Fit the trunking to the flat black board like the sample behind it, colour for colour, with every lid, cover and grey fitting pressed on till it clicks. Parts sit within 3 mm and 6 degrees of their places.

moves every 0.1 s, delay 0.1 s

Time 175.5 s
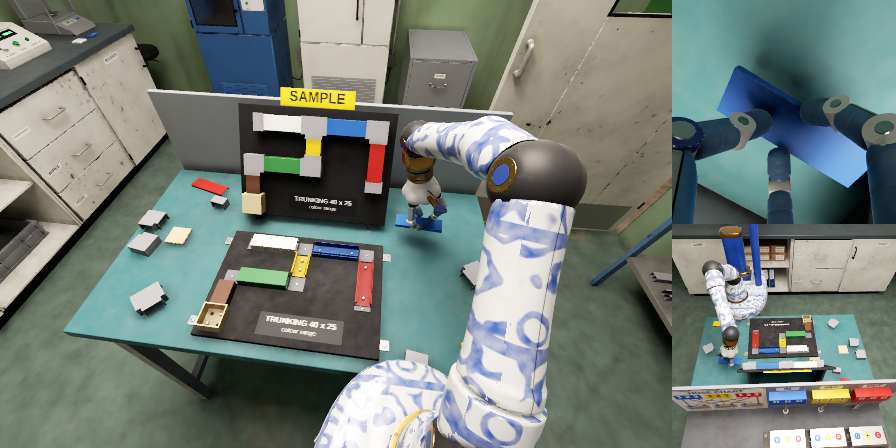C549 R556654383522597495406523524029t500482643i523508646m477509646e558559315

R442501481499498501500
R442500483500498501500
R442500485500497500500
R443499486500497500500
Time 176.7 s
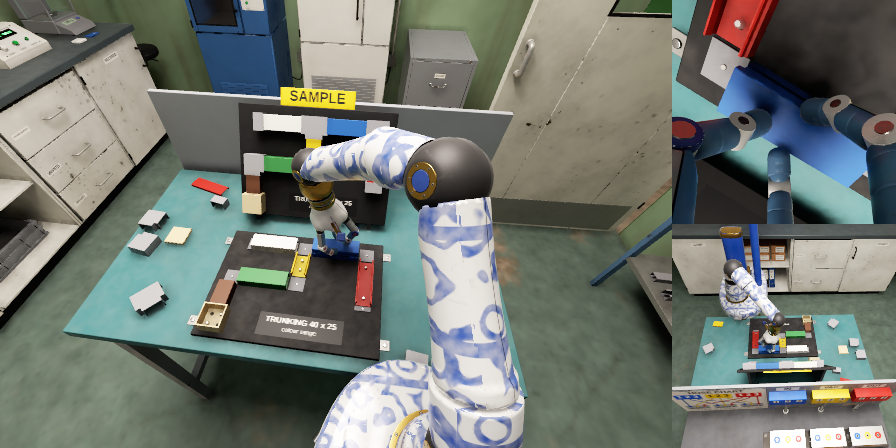C549 R502660369523597496404523516029t500482643i523508646m477509646e533559316

R500500500
hold
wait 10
R501502500500500501500
R501505501
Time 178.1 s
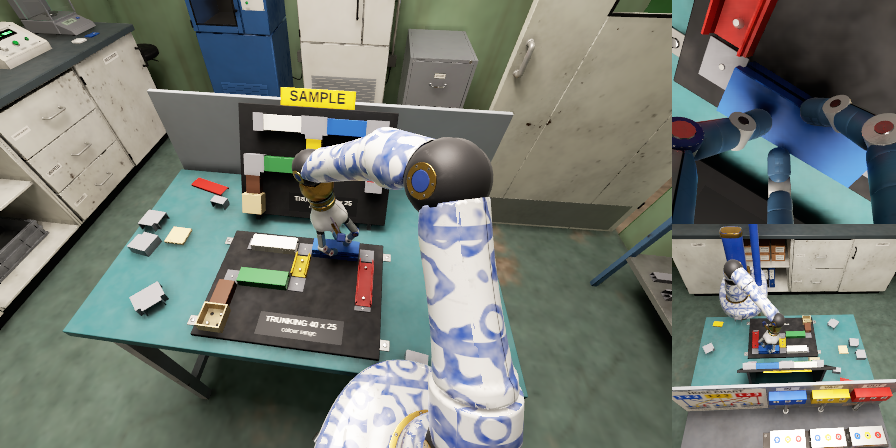C549 R502660369522597496404523516029t500482643i523508646m477509646e533559316

R500505500500500501500
R499504500
R500504500
R500505500
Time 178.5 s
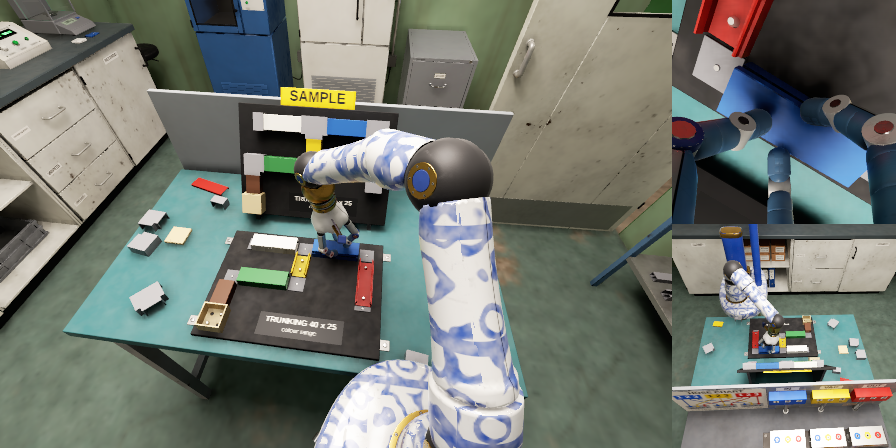C549 R502662369521598496404521516029t500482643i523508646m477509646e534560317

R500508500
R501512500
R502514500
R502515500
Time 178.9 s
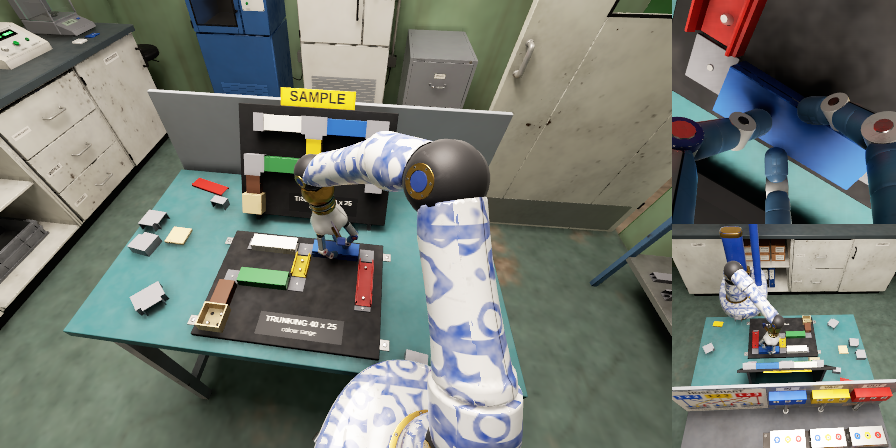C549 R502664370521598497403521516028t500482643i523505645m476506645e533560318

R503514500t500498501i490504499m510503499
R503512500t500497502i492505500m508504500
R503506500
R503500500
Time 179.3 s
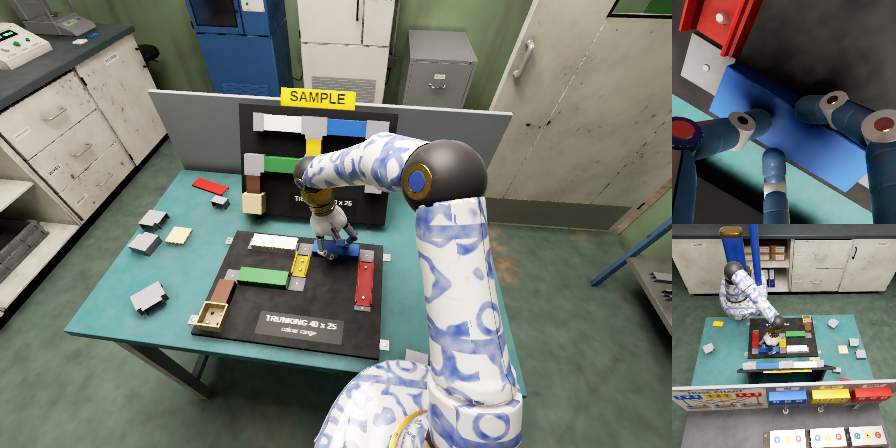C549 R502664370521598497403521516029t500481643i524504644m476505644e533561319

R503497500
R502496500t500499500
hold
Rt500501499i490500497m509499497
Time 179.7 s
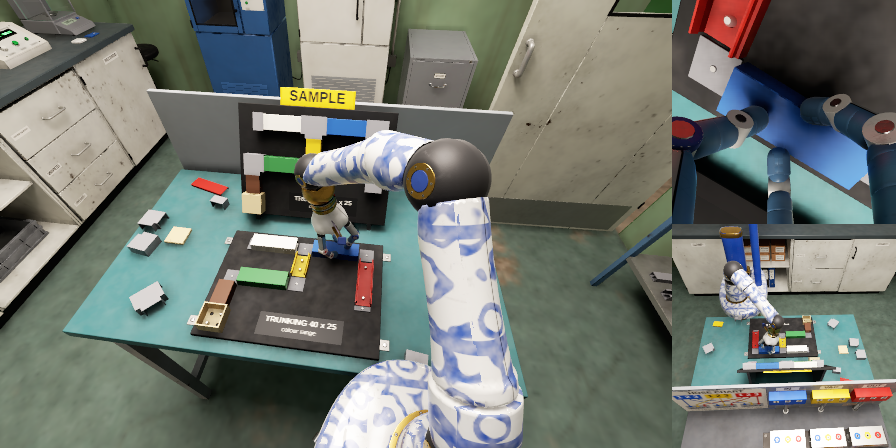C549 R502663369521598496404521516031t500479645i524508646m477509646e534560317

Rt500502499i489499497m510498497
Rt500502499i488498496m511498496
Rt500502499i487497495m512497495
hold
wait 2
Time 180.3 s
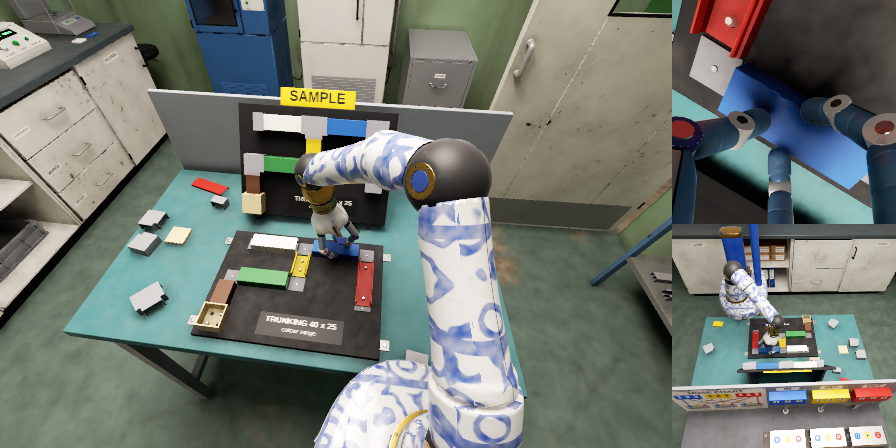C549 R502663369521598496404521516030t500481644i523508646m477509646e534560317

Rm512498496
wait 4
Ri487498496
hold
hold
R500501500i489497496m511498496
R500503500t500495501i494501498m505501498
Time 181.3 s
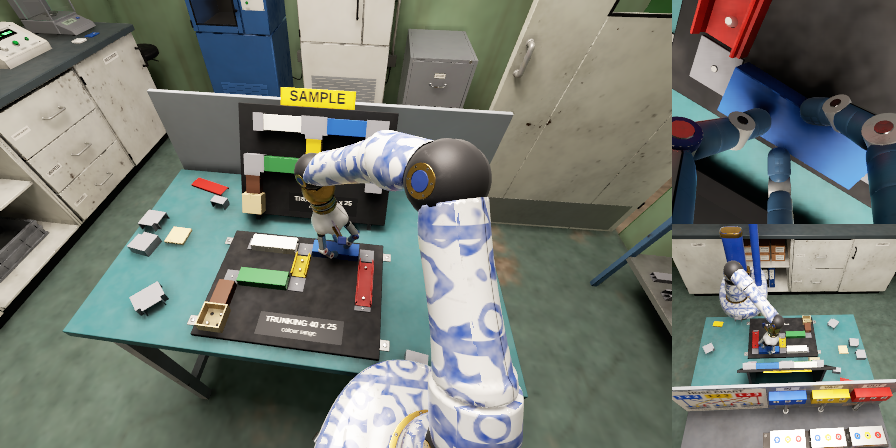C549 R502663369521598496404521516030t500481644i523508646m477509646e534560317

Rt500489503i502505500m498505500
R501501500t500487503i506507501m494507501
R500500500i506508501m494508501
R500498500i505508500m494507501
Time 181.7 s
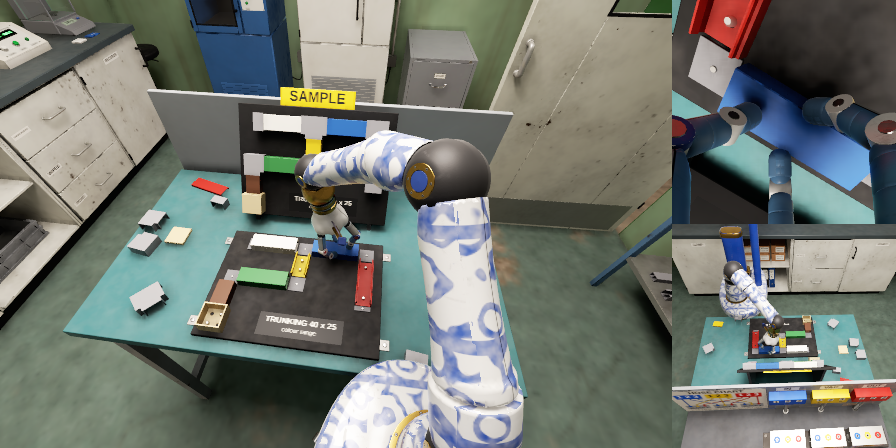C549 R502663369521598496404521516039t500471646i525510646m475511646e534560317

R500493500i502505500m498503500
R501488499i500501500
R502486496500503502500m501499500
R505486492501506505500
